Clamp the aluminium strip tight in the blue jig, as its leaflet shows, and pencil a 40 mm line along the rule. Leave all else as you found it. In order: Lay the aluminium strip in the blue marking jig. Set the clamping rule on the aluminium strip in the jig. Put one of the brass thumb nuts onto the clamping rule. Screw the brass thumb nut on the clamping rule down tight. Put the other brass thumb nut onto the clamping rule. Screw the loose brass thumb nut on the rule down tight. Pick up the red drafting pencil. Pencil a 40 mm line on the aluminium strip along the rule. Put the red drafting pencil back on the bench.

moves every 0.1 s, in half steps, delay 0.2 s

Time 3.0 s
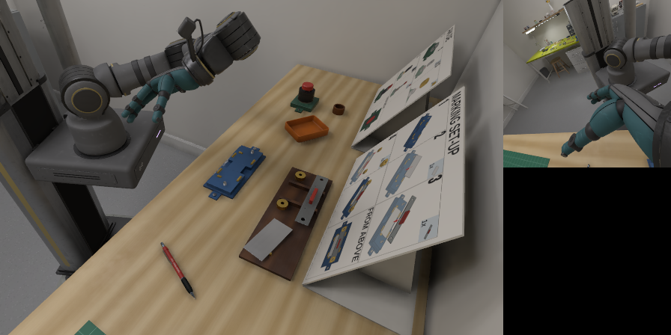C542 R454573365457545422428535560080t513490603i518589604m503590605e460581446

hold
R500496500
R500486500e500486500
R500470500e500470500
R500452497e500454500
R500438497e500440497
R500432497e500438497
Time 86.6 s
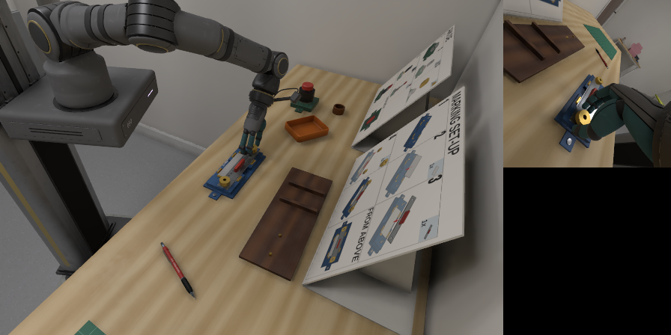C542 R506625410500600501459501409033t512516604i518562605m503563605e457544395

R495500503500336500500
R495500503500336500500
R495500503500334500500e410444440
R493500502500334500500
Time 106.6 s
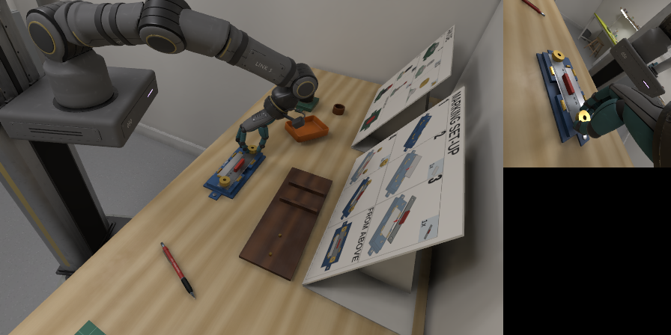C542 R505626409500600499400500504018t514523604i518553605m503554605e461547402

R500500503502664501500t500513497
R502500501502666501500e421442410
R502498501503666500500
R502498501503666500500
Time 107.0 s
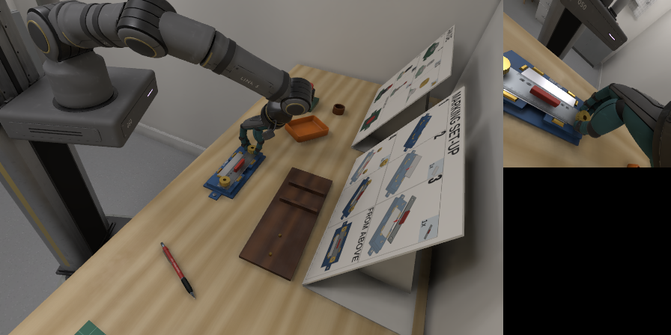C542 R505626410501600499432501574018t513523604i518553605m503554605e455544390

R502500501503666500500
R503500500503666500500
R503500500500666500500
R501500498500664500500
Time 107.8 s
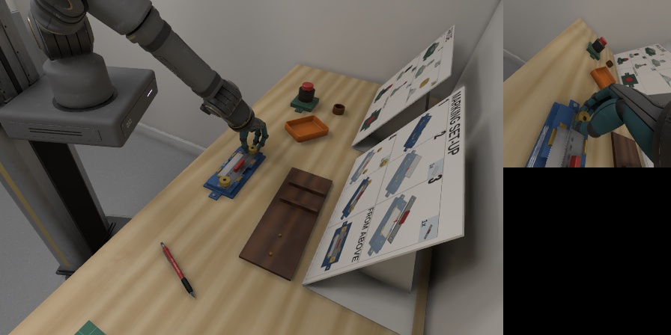C542 R505626411500600500581500559018t513522605i517552605m503554605e434522381

R501500493497664500500e553494568
R499500492496664502500
R498500493496664502500
R497500495497664503500e571548552
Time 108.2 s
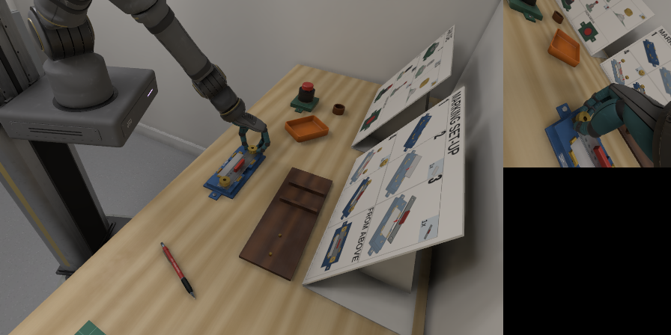C542 R506626411500600502598500479017t513522605i517551605m503554605e438516390

R495500496497664503500
R494500498500664503500
R494500498500664503500
R493500499500664503500
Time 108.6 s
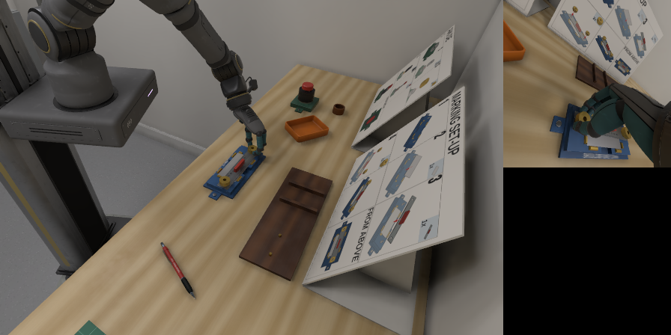C542 R507626410501600501549500413017t513522605i517551605m503554605e448522398

R493500499500664503500
R494500500500662503500e541586513
R493500502500662503500
R495500503500662503500
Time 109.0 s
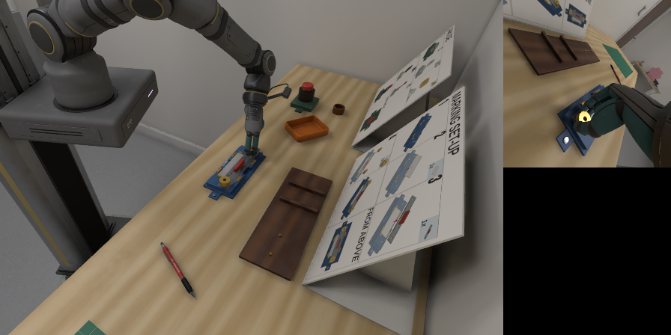C542 R506626409501600501468501405017t512522605i517551605m503554605e457533403

R495500503500664503500
R496500502502664501500
R497500503502656501500t501510497i500494498m500496499
R499500504502620501500t500503499i500498499m500499499
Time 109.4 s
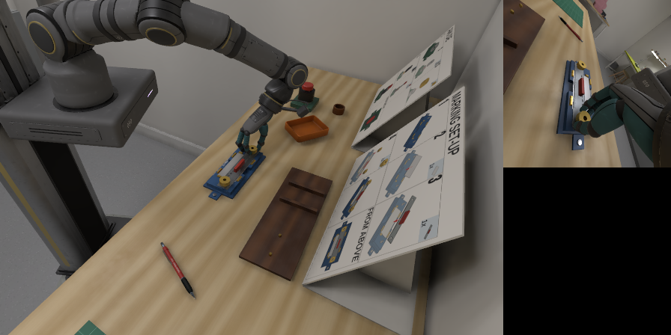C542 R506626409500600500408500461018t512523605i518552605m503555605e461545403

R500500503502578501500t500499500i500501500m500501500
Rt500499500i499501500m500501500
Rt500498500i499501500m500502500
Rt500498500i500502500m500503500
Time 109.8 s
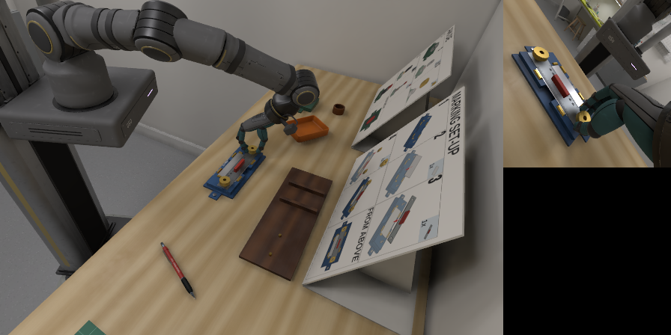C542 R505626409499600500404499528020t512521605i518553605m503555605e460549398

Rt500495500i500506500m500506500
Ri500508500
hold
Rt501499500i500503500
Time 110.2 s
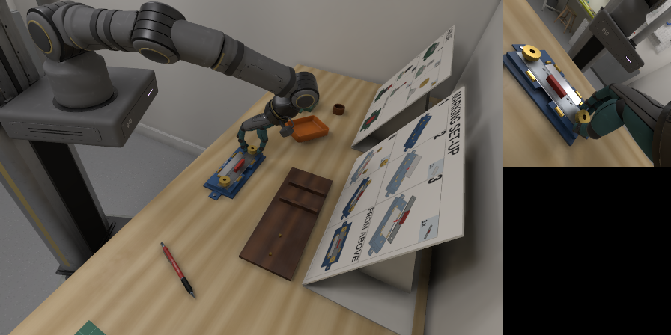C542 R505626410500600500406500534025t512519605i518556605m503559605e459549397

hold
hold
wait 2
R501498498498456499500
R501498498498412499500
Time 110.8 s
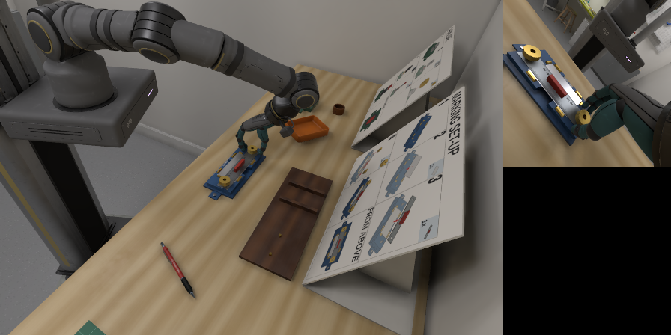C542 R505626410500600500406500534033t513516605i518563605m503562605e459549397

R502498501498370499500
R502498501500352500500
R502498501500344500500
R502498501499342502500
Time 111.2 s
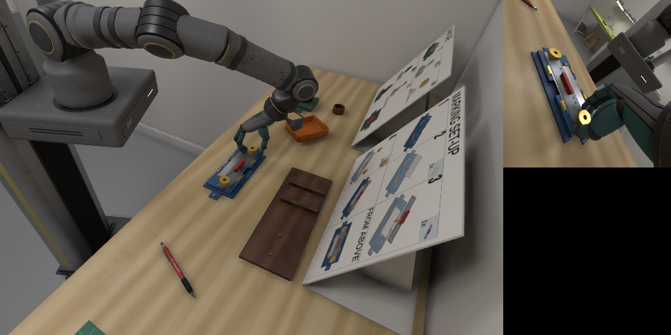C542 R505626409501600500400501494033t513516605i518563605m503562605e461548400

R502498501499342502500
R500498503499342502500
R500498503499342502500
R499498502500342500500
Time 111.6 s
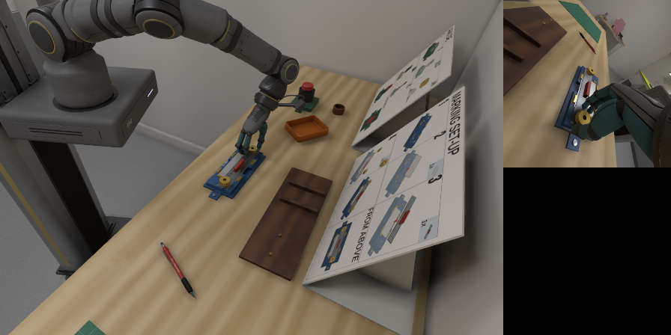C542 R506626410500600500435500424033t513516605i518563605m503562605e460540403

R497498503500342500500e447422473
R497498503500342500500
R495498503500342500500
R495500503500342500500t500504500i500497500m501498500e431440461
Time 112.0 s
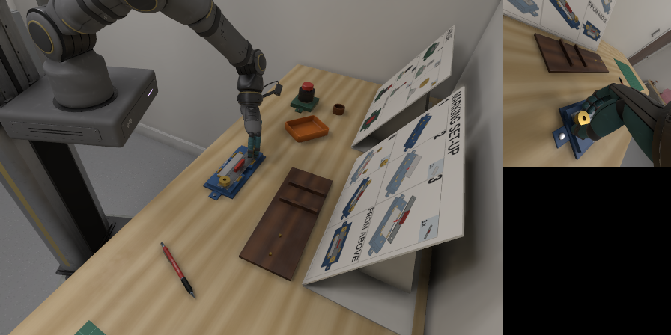C542 R506626410501600500521500402033t513516605i518563605m503562605e452525400

R493500502500344500500t500506500i500495500m501495500
R492500504499350502500i500495500e435466450
R490500502499388502500t500501500i500495500m500495500e451478459
R493500499500432500500t499499500i500495500m500495500e469490471
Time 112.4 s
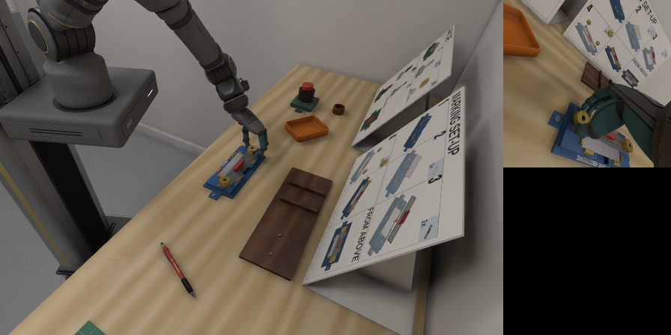C542 R506626410501600500579499439027t513519605i518559605m504559605e444519396

Ri500495500m500495500
Rt500503500i500498500m499500500
R500500500502498501500t500508498i500495498m500499499
Rt501513497i500492497m500498498
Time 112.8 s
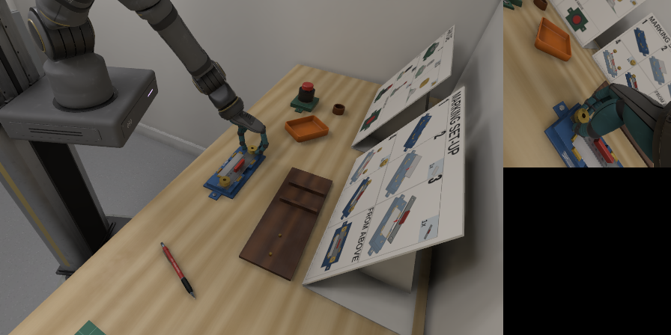C542 R505626410500600499597499474024t513519605i518557606m504556606e438516392

Rt501513496i499490497m500496498
hold
Ri499489497m500495499
R501498498501508498500t501512497i500487497
R504498498501546498500t501514496i500486496m501494498
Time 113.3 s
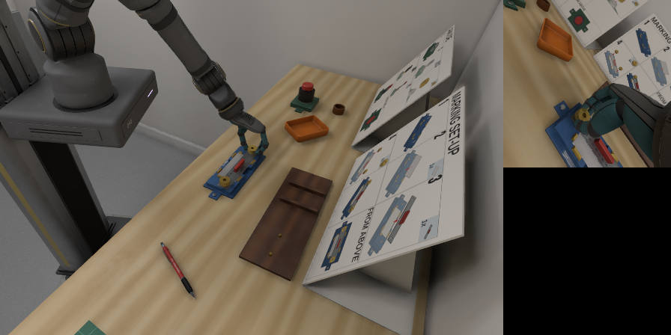C542 R505626410500600500597500475019t513525604i518557605m503556605e438516392

R504500498501588498500t501515495m501494498e537514528
R504500498500626500500
R503500497500646500500
R501500496499654502500t505517495i498490497e566554540
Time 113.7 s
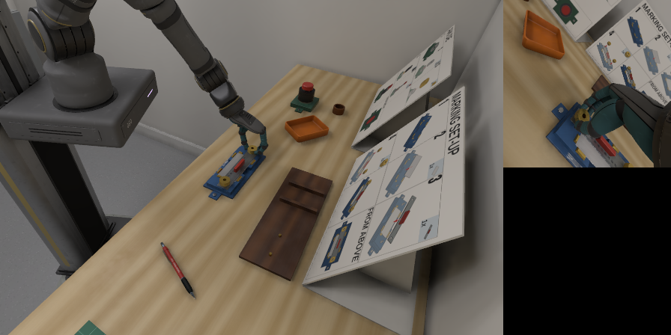C542 R505626411500600500589500454018t511524604i519555605m503555605e440516393

R498500496499656502500
R497500497499658502500t507519494m500496499
R497500497499658502500
R496500499499658502500
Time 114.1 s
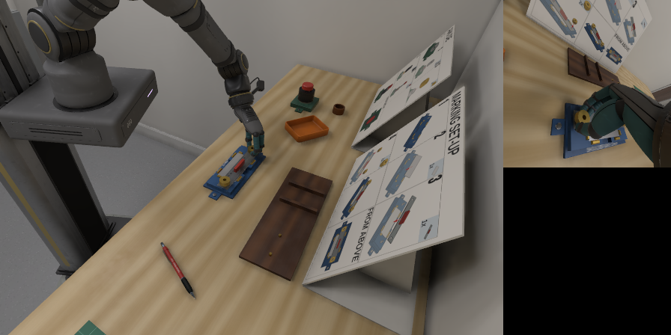C542 R506626410501600501533500406018t509523604i518553605m504554605e449522399

R496500499500650503500
R494500500500614503500t508519494
hold
hold
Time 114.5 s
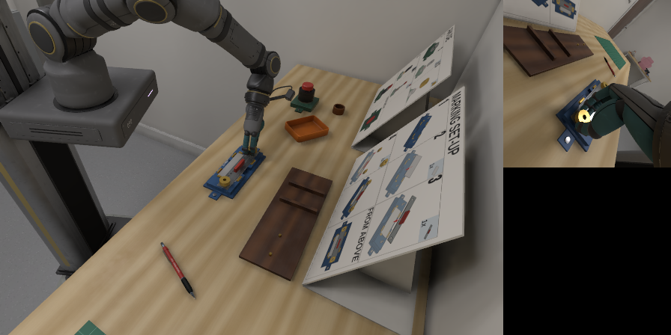C542 R506626410501600500457500410018t510523604i518554605m503555605e457533403

hold
hold
hold
R498500499500520500500
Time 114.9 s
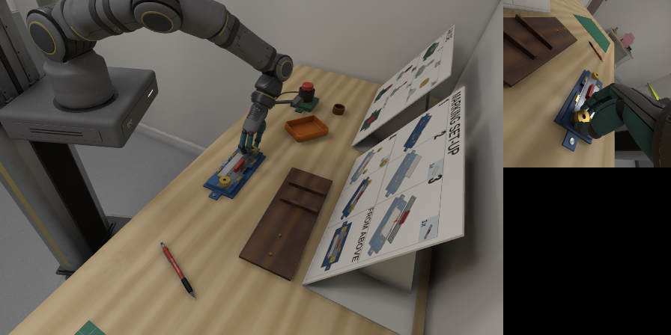C542 R505626410500600500439500420018t511523604i518555605m504555605e459537404

R500500497500534500500
R500500497500534500500
R500498497500524500500
Rt508519494i499489496
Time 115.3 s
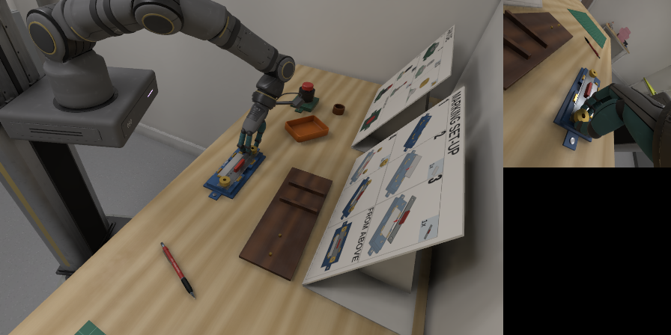C542 R505626410500600500431500428018t511523604i518555605m504554605e460539404

hold
hold
hold
R498500499500516500500
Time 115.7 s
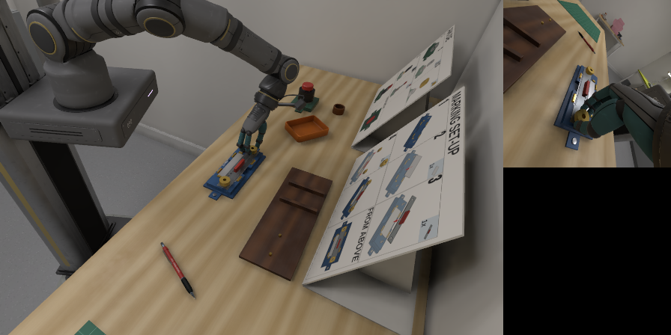C542 R505626410500600500427500431018t515523604i518554605m503554605e460540404

R498500499500528500500t502514496i500492498m500498499
R498500499500530500500t501505499i500497500m500499500
Rt500499500i500501500m500501500
Rt501499500i499501500m500501500
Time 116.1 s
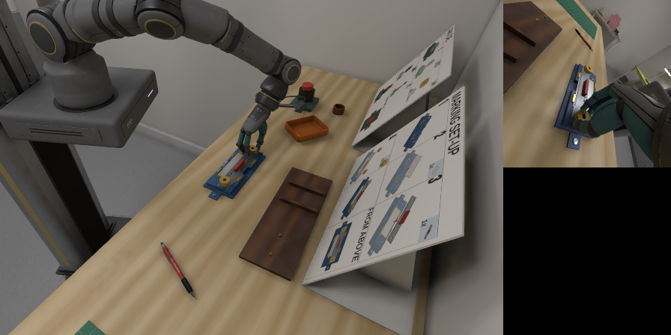C542 R505626410500600500422500437018t515523604i518554605m503554605e460541404

Rt501499500i499502500m500502500
Rt501498500i500503500m500503500
Rt500495500i500506500m500506500
Rt499493500i500507500m500507500
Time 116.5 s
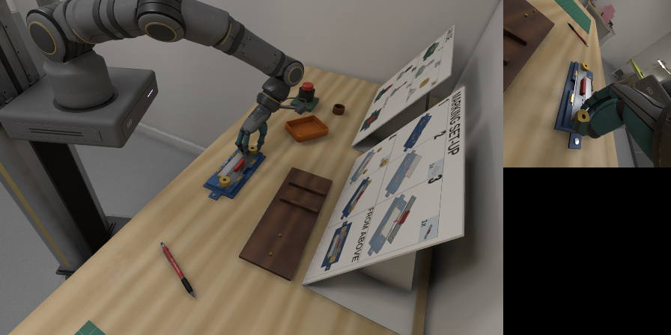C542 R505626410500600500418500442023t515520605i517557605m503556605e460542404

Rt498495500i500505500
hold
R500498500t499500500
Rt499500500
